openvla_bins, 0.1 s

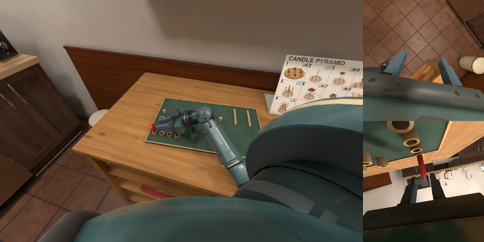R -94 15 650, -89 17 42, -19 70 -68, 28. L -483 48 253, -39 73 56, -32 -68 66, 70. Base. Head -34 46. Camera 558, 0 -70 -72

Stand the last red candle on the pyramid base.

124 129 130 128 128 128 64 128 128 128 128 128 128 161 128 128 128 128 128
